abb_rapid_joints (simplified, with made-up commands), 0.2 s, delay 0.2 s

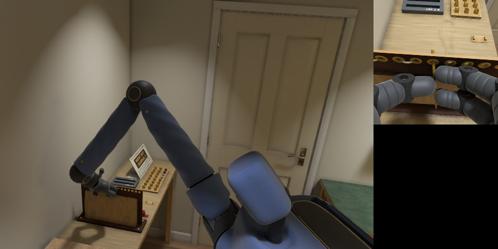R joints -31 143 -19 110 -61 4 -32, 480 -857 204, -29 -63 -72, -91 41 0, 0, tips 0 -11 158, 15 8 159, -15 10 159. Torso joints 646. Base. Camera 442 475 1073, -26 -91 -33, -97 25 7
MoveAbsJ [-30.9,142.9,-18.8,110.2,-61.1,3.6,-31.8], v10, fine, tool0;
g_MoveTo 0.0;
Set_thumb [0.0,-11.4,157.6];
Set_index [15.2,8.1,159.2];
Set_middle [-15.2,10.1,159.2];
Set_torso [646.0];
Set_base [0.0,0.0,0.0];

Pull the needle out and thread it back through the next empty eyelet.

MoveAbsJ [-25.3,137.8,-17.6,109.0,-63.1,4.8,-36.6], v150, fine, tool0;
g_MoveTo 0.5;
Set_thumb [0.0,-9.2,156.6];
Set_index [15.2,7.2,159.0];
Set_middle [-15.2,9.2,158.8];
Set_torso [644.9];
Set_base [0.1,0.0,0.0];
